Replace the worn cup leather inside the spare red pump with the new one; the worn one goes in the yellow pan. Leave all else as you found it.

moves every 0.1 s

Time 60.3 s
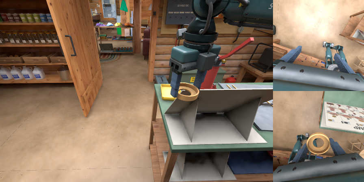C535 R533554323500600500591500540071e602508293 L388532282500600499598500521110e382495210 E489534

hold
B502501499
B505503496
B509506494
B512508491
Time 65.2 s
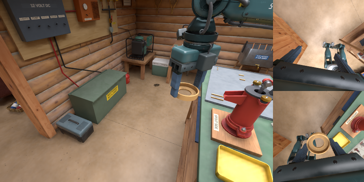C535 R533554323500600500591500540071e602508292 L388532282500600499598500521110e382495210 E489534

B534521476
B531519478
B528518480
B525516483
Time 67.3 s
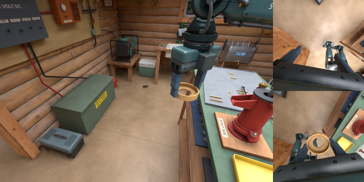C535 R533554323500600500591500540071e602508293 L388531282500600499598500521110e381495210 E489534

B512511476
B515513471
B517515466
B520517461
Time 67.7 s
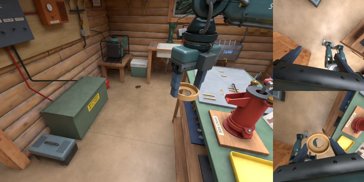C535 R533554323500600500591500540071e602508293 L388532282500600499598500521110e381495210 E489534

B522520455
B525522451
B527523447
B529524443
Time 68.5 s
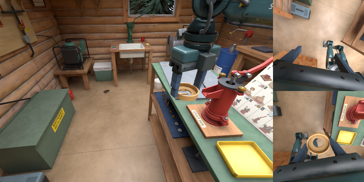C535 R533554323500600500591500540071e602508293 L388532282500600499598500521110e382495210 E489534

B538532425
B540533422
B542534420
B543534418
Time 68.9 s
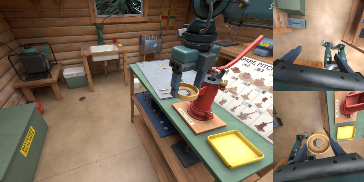C535 R533554323500600500592500540071e602508293 L388532282500600499598500521110e382495210 E489534

B544535416
B544536414
B545536414
B545536413
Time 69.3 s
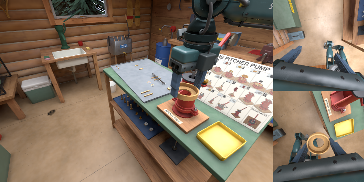C535 R533554323500600500592500540071e602508293 L388532282500600499598500521110e382495210 E489534

B546537412
B546537412
B546537412
B545536413
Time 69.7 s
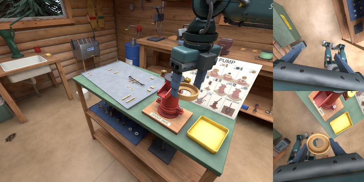C535 R533554323500600500591500540071e602508291 L388532282500600499598500521110e379495216 E489534

B545536415
B544535415
B543535417
B542534418
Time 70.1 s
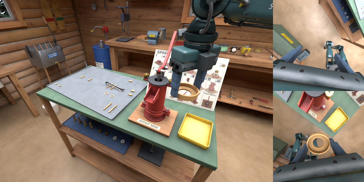C535 R533554323500600500591500540071e602508293 L388532282500600499598500521110e382495210 E489534

B541534421
B540532424
B538531427
B536530429
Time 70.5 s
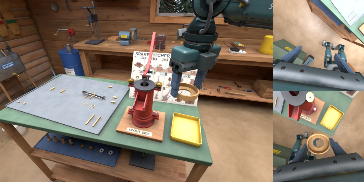C535 R533554323500600500591500540071e602508293 L388532282500600499598500521110e382495210 E489534

B534529432
B533527436
B531526440
B528524445
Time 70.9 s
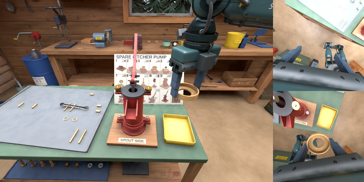C535 R533554323500600500591500540071e602508292 L388532282500600499598500521110e380495214 E489534

B526522449
B524521453
B521519458
B518516463
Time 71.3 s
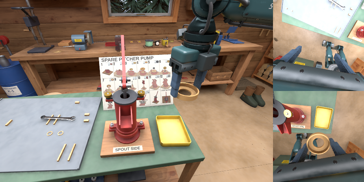C535 R533554323500600500591500540071e602508292 L388532282500600499598500521110e382495210 E489534

B516514468
B513512473
B511510478
B508507484
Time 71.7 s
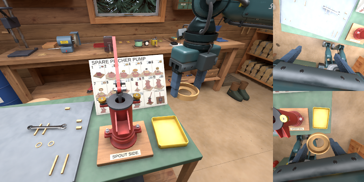C535 R533554323500600500591500540071e602508292 L388532282500600499598500521110e382495210 E489534

B506505489
B503503494
hold
hold
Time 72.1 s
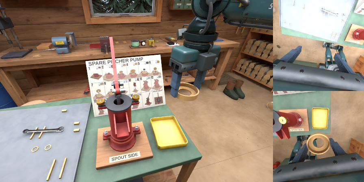C535 R533554323500600500591500540071e602508292 L388532282500600499598500521110e382495210 E489534

hold
hold
hold
R502513510500501500500
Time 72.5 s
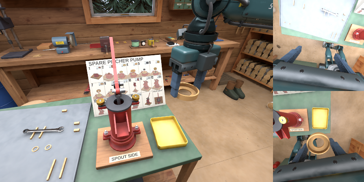C535 R533554323500600500591500540071e602508293 L388532282500600499598500521110e381495210 E489534

R505528521500503500500
R506538528500504500500
R506541532500504500500
R505541533500504500500
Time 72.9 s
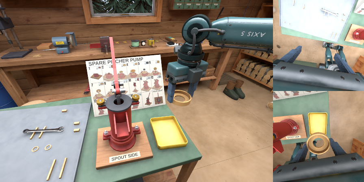C535 R536571336500600499594500535071e601514297 L388532282500600499598500521110e381495210 E489534

R505541535501504500500e491513514
R503540537501505500500e487511515
R501539539501505500500
R497536541501504500500
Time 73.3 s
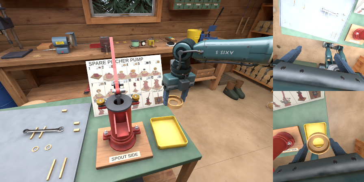C535 R537588352500600499596500528071e595520304 L388532282500600499598500521110e381495210 E489534

R495534542501504500500
R493534542501504501500
R492536539501505501500
R493542530501504500500
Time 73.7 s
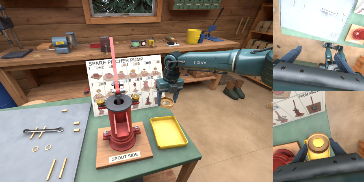C535 R534603368500600500598500522071e584529313 L388532282500600499598500521110e381495210 E489534

R495547520501503500500
R497549511
R499546504
R500534501500500500500
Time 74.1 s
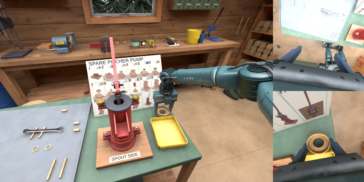C535 R533623372500600500598500520071e577540316 L388532282500600499598500521110e381495210 E489534

R499521500
R499509500
hold
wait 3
R500501500500500500515
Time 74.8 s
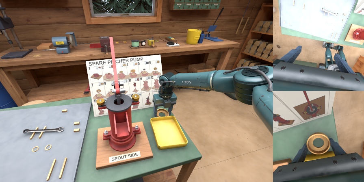C535 R533627372500600500598500520071e575543317 L388532282500600499598500521110e381495210 E489534

hold
hold
hold
R500490500
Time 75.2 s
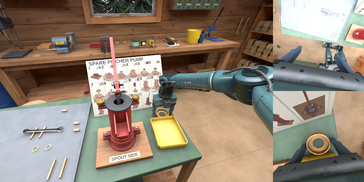C535 R533627372500600500598500520086e575543317 L388532282500600499598500521110e381495210 E489534

R500474499e505483498
R500460497e508474496
R500452492
R499449485500503500500
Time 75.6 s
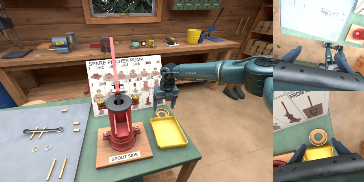C535 R533612371500600500598500520086e579534315 L388532282500600499598500521110e381495210 E489534

R499450479500509500500
R498452476500515500500
R498453474500519500500
R498452474499521499500
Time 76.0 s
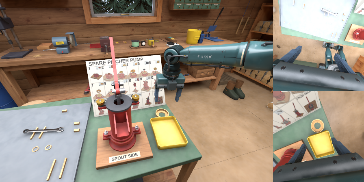C535 R532594363500600501600500505086e587523310 L388532282500600499598500521110e381495210 E489534

R499452474499521499500
R498452474499521500500e509474484
R497453474500522500500
R493454474500522500500
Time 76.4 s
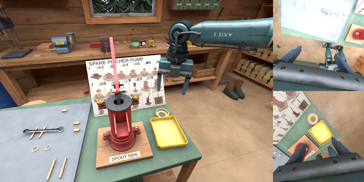C535 R532571350500600501595500470086e591512303 L388532282500600499598500521110e381495210 E489534

R485457474499521500500
R473465476499521500500
R461475479500521500500
R453486483500521500500e465479504
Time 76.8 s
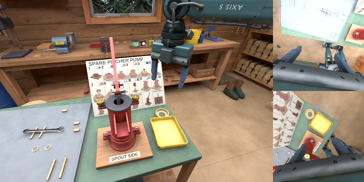C535 R521555340500600501581500442086e586503301 L388532282500600499598500521110e381495210 E489534

R449494487500521500500
R447499490500521500500
R446500490500521500500
R447500490500520500500
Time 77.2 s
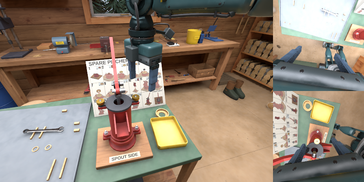C535 R499554334501600500559500420086e567496303 L388532282500600499598500521110e381495210 E489534

R447500490500517501500
R447503490500512501500
R449506490
R459513492
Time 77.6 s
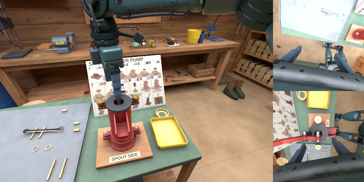C535 R476555330501600500544500410086e547496304 L388532282500600499598500521110e382495210 E489534

R477521496
R492521499
R499511500
hold
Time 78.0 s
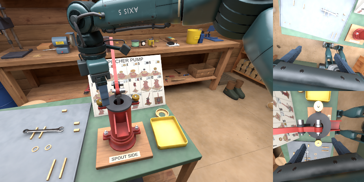C535 R470562328500600500544500410086e541499305 L388532282500600499598500521110e381495210 E489534

hold
hold
hold
R500500500500501500460
R500500500500501500460
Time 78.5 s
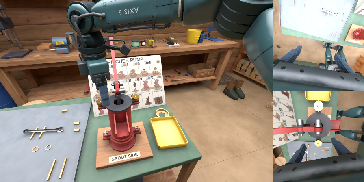C535 R470562328500600500544500410086e541499305 L388532282500600499598500521110e381495210 E489534

R500500500500500500460
hold
R500500500500500500460
R500500500500500500460
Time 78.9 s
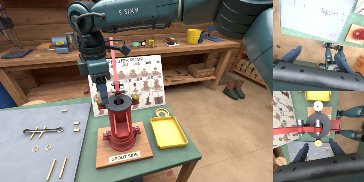C535 R470562328500600500544500410063e541499305 L388532282500600499598500521110e381495210 E489534

hold
hold
hold
hold
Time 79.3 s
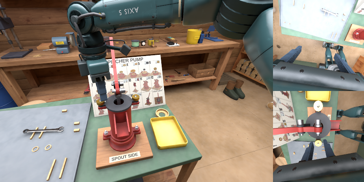C535 R470562328500600500544500410032e541499305 L388532282500600499598500521110e381495210 E489534

R497504500
R492512499
R491517499
R495517500
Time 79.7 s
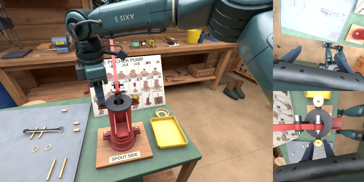C535 R468566328500600500544500410032e539501306 L388532282500600499598500521110e382495210 E489534

R499512500
hold
hold
hold
R500500500500500500485
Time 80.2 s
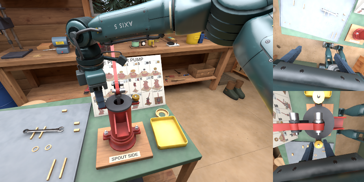C535 R467569328500600500544500410032e538502306 L388532282500600499598500521110e381495210 E489534

hold
hold
hold
R500500501500488500500
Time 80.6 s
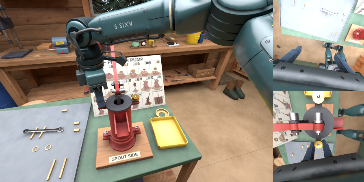C535 R467569328500600500544500410025e538502306 L388532282500600499598500521110e381495210 E489534

R500500501500466500500e501504503
R500500501500451500500
R500500501499446500500
R500500501499445500500
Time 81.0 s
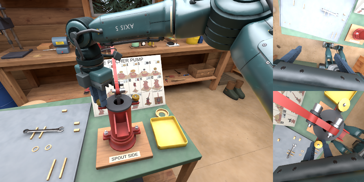C535 R467569328500600500588500452025e539505308 L388532282500600499598500521110e381495210 E489534

R500500501499445500500
R499500501500445500500
R499500502500445500500
R499500502499445500500
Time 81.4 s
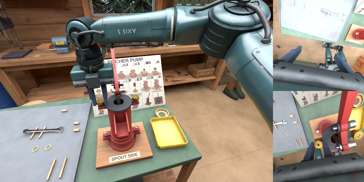C535 R467569328500600500595500530025e541510311 L388532282500600499598500521110e381495210 E489534

R499500502499445500500
R499500502500445500500
R499500501500445500500
R499500501500445500500e500505502
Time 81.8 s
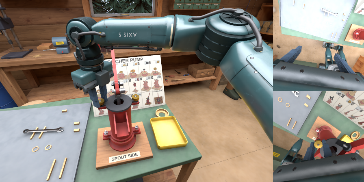C535 R467569328501600500544500590025e541515313 L388532282500600499598500521110e381495210 E489534

R498500501499445500500
R498500501499444500500
R498499501499444501500
R498499501499445501500
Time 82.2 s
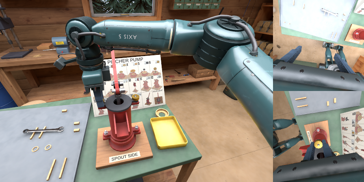C535 R467569328501600500465500594025e541517314 L388531282500600499598500521110e381495210 E489534

R499499501499445500500
R499499501499445500500
R499499500499445500504
R499499500499445500500
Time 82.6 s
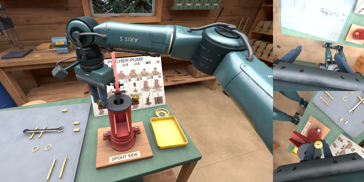C535 R467569328500600500408500540025e541521316 L388531282500600499598500521110e381495210 E489534

R499499500499445500500
R499499500499445499500e498502500
R499499500499445499500
R499499500499445499500
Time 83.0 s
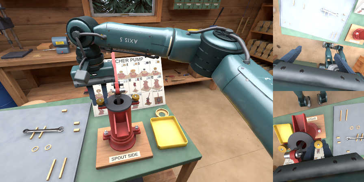C535 R467569328500600500408500461025e541523316 L388531282500600499598500521110e381495210 E489534

R500499500500445500500
R500499501500457500500
R500499501500478500500
hold
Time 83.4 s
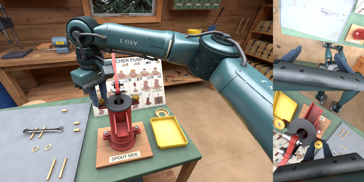C535 R467569328500600500446500416025e541525317 L388531282500600499598500521110e382495210 E489534

hold
R500499501500501500510
R500499501500501500507
hold
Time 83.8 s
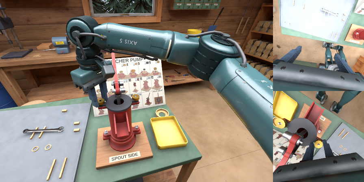C535 R467569328500600500446500416032e541525316 L388531282500600499598500521110e382495210 E489534

hold
R500501499500504500500
R500501499500523500500
R500500500500544500500
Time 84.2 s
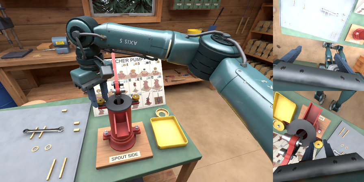C535 R467569328500600500435500424032e541525316 L388531282500600499598500521110e382495210 E489534

R500499501501555500500
R500500500501557500500
R500500499501557500500e501492498
R500500500501556501500
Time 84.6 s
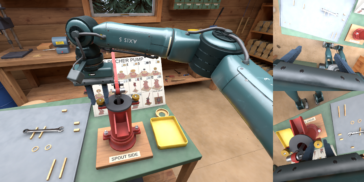C535 R467569328501600500400501496032e541522316 L388532282500600499598500521110e381495210 E489534

R500500500501556501500
R500500500500557501500
R500500500500557500500
R500500500500556500500e499491497
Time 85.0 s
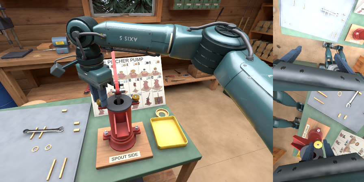C535 R467569328500600500430500571032e541520315 L388532282500600499598500521110e381495210 E489534

R500500500501556500500
R500500500501557500500
R500500500501557500500
R500500500501557501500
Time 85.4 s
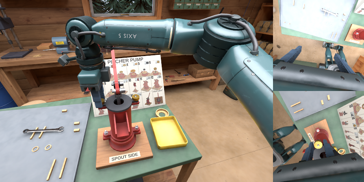C535 R467569328501600500506500600032e541516314 L388532282500600499598500521110e381495210 E489534

R500500500501556501500
R500500500500556500500e499488495
R500500500500557500500
R500499500501557500500
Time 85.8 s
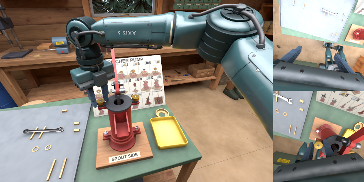C535 R467569328500600500578500562032e541512312 L388532282500600499598500521110e381495210 E489534

R500500499501556500500
R500500500501556500500
R500500500501557500500
R500500500500557500500
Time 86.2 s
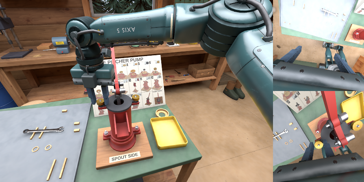C535 R467569328500600500600500495032e540508310 L388532282500600499598500521110e381495210 E489534

R500500499500556500500
R500500500501556500500
R500500500501557500500e495486490
R500500500501553500500
